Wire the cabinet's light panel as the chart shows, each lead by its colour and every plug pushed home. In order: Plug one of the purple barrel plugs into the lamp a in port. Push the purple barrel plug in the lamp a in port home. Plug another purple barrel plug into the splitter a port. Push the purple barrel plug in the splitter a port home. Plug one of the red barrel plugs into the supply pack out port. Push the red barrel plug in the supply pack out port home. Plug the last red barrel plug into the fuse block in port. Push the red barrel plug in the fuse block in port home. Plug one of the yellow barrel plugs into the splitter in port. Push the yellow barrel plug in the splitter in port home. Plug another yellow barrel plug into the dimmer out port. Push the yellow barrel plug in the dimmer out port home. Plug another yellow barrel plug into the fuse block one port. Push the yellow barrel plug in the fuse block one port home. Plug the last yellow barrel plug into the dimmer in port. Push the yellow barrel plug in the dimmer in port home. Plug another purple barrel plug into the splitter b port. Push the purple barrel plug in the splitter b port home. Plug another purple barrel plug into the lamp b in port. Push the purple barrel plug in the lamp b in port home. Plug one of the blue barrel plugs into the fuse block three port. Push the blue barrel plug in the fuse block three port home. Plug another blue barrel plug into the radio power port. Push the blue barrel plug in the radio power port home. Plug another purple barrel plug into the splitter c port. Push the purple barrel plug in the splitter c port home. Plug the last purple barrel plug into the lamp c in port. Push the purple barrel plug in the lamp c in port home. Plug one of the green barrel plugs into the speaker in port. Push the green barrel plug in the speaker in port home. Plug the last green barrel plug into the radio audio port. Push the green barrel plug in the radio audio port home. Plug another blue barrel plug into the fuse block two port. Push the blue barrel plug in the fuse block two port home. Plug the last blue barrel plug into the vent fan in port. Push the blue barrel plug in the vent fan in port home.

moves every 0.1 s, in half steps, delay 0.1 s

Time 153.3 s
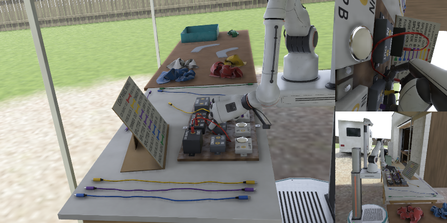C521 R540656614479555581403499475000t521556654i539578657m509562591r486558581l469558573e605520600

R510508507
R502506503t509516492i494484491m500502499r500502499
R501506502i502481489
R501508502
R500514503
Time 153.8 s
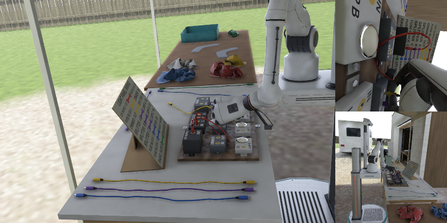C521 R541658615479554581403500475000t518554654i526579658m509564589r486560580l469559572e605520599

R501514504
hold
hold
hold
hold
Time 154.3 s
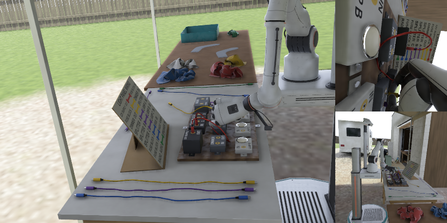C521 R541659615479554581403500475000t520554654i526579658m509564589r486561580l469559572e605521599

hold
hold
hold
R498504501
R497502500
